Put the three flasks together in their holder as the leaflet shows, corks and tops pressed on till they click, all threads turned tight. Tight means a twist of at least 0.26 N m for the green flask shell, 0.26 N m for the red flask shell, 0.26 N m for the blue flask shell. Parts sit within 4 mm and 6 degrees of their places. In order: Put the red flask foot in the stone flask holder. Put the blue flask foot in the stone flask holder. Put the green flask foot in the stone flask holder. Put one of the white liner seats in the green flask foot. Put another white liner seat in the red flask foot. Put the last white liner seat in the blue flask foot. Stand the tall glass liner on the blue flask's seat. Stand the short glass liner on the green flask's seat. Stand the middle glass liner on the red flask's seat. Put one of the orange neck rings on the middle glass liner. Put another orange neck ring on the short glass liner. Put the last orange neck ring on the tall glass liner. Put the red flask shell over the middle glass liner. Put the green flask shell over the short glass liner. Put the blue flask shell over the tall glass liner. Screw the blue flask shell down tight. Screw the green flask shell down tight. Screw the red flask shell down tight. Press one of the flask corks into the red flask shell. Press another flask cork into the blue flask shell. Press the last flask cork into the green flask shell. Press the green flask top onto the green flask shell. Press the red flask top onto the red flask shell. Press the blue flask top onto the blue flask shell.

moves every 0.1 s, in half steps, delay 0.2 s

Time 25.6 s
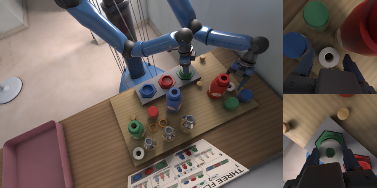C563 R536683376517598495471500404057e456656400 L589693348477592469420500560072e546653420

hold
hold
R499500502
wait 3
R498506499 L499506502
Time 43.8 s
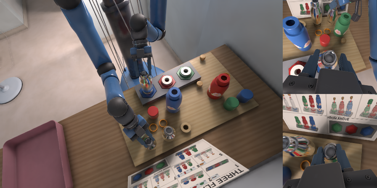C563 R479672275541579454426500433032e426657369 L477651350499569428400500501051e498670441

R500434503498498499500 L507460498
R502414510495496496500 L519462492497500500500
R507396523492492494500 L545466482
R513384541489488491500 L573470477497500500500
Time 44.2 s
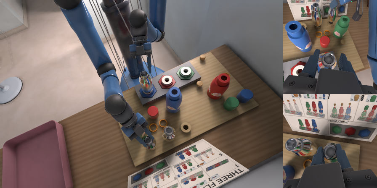C563 R479664275542579454426500433032e427655367 L478645350499569428400500501051e496669435

R520386558489484488500 L597472475494500501500
R530392571489480486500 L612472480493500499500
R539404583489478486500 L620476489
R545416593490478487500 L621480497494498501500
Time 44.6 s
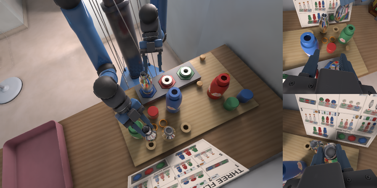C563 R481640283550572453432500427032e429653364 L493638345499567426400500501051e501667429

R555434604492476488500 L620484507493498499500
R566452610493474489500 L620488517
R570472613498474493500 L619490524494500501500
R572490615500474497500 L618492529494500501500
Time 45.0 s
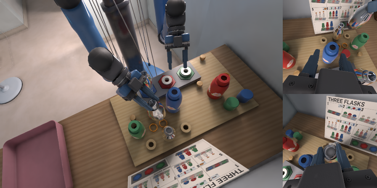C563 R491622303564563457445500417032e433653365 L519634344499564423400500501051e512666427

R575506614500474500500 L619492531494498498500
R574518612502476504500 L614492533494498498500
R571530609502478507500 L604494533494498501500
R570540608504478508500 L591494530
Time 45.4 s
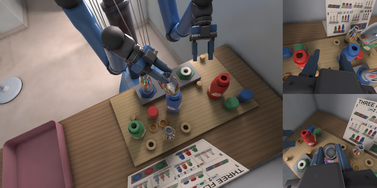C563 R504618325572561468459500409032e441654373 L542632349499561421400500502051e524666429

R565550604504478511500 L565494522497500500500
R562558599504480514500 L538496513496500499500
R557568595503482515500 L518498507
R552576591502482517500
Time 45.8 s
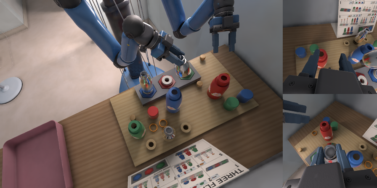C563 R520626349573566481475500403032e446657385 L564631356499559419400500501051e534664432

R542578578503482515500
R532578559501484514500
R518562535501490508500
R507544516501494506500
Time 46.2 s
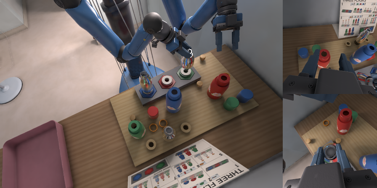C563 R533644371565576494491500400032e447660396 L567630357499557418400500501051e534664433

R501522506
hold
hold
hold
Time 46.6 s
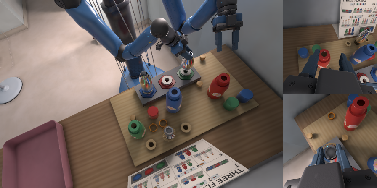C563 R536655376561579497496500400032e445662399 L567630357499557418400500501051e534664433

R498508499
R497518500503500500500
R497526500
R497526500
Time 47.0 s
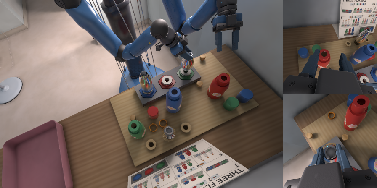C563 R536655376561579497496500400032e444662400 L567630357499557418400500501051e534664433

R499524502
R500518500
R500512500
R500508500
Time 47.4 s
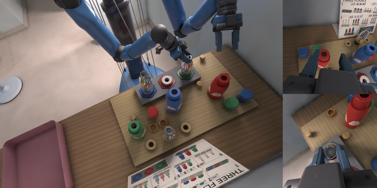C563 R536662376562579498496501400032e441664401 L567630357499557418400500501051e534664433

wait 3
R499498502
hold
R497498503
hold
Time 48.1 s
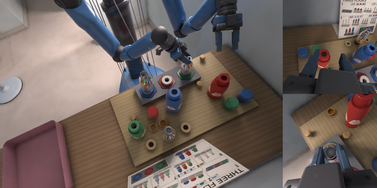C563 R536663376561579498496501400032e440665401 L567630357499557418400500501051e534664433

hold
L500498500
hold
R500500500500500500519
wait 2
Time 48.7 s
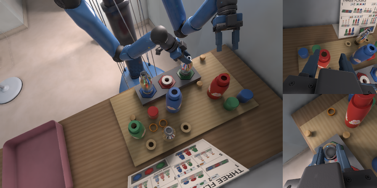C563 R535663376562579498496501400032e440665401 L567630357499557418400500501051e535664433

hold
R500496500 L498500499
R500480500 L489504488503500500500
R498466499 L475508477507500501500
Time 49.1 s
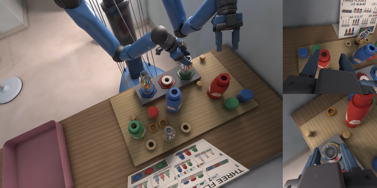C563 R535663376562579498496501400051e440665401 L567630357499557418400500501051e535664433

R488464493498500499500 L457516458510500500500
R477466481498502496500 L442524441511500499500
R453470462499504494500 L431528426511502499500
R433474443499506492500 L426528420513502500500
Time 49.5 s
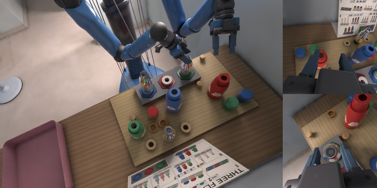C563 R534657376562579498496500400051e442663400 L562632352499561421400500501051e532664430

R419476429500510490500 L424528416513500500500
R409478421500512490500 L425528414514500499500
R407482417498512490500 L428524414516500500500
R410486414498514490500 L428522414516500500500
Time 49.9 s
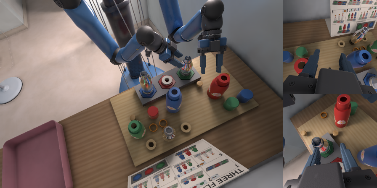C563 R524652366566575495492500400051e435665397 L549638337499567426400500502051e525662421

R412490411499516489500 L431522413517502501500
R412494408497518487500 L431522413517502501500
R412500408496520489500 L430522412518500499500
R412504411496522489500 L428524414520500498500
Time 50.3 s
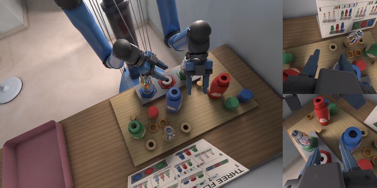C563 R501648345571569486481500402051e425668393 L531644315499577436400500502051e518656407

R416510419496522489500 L426528420521502499500
R424510431496522489500 L427532425520502501500
R447508452496518492500 L432534438517500501500
R467506471497512495500 L442532451514500501500
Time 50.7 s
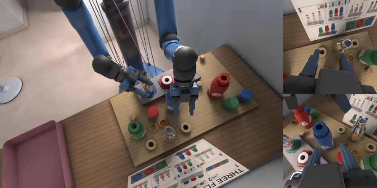C563 R482649326574562473466500406051e416669393 L515650296499586449400500503051e510645392

R484502487497508497500 L461524469511500499500
R497500497 L478514482508500499500
L492506494
hold
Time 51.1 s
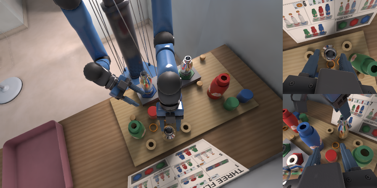C563 R473650318574557465457500410051e412670396 L502657285499591460400501503051e504634383

hold
hold
hold
hold
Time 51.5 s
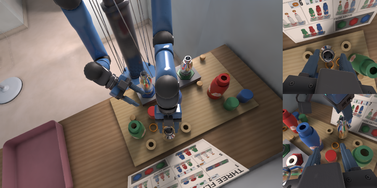C563 R473650318574557464456500410051e412670396 L500658284499592461400500503051e503632382

hold
R501500498
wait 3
L502510501
L504522501
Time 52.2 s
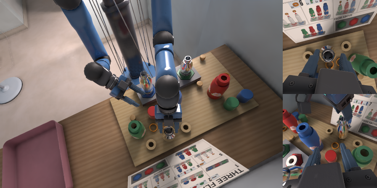C563 R473650318574557464456500410051e412670396 L501658284499592461400500503051e503632382

L503528500
L500528500
L499526502
L500518500
